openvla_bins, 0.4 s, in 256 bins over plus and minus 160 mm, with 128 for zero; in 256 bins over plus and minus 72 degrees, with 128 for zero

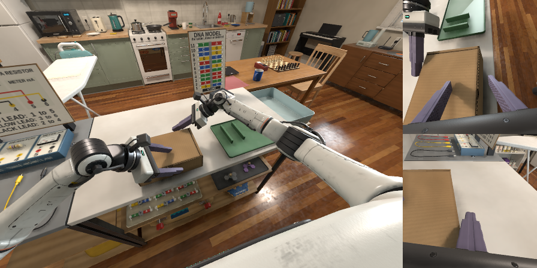R -125 -25 649, -81 44 40, -4 -71 70, 0. L -105 97 503, 48 19 86, 52 73 -45, 84. Base. Head -17 46. Camera 519, 0 -70 -72

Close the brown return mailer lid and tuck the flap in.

128 128 128 128 128 128 0 129 131 130 127 128 129 166 128 128 128 128 128
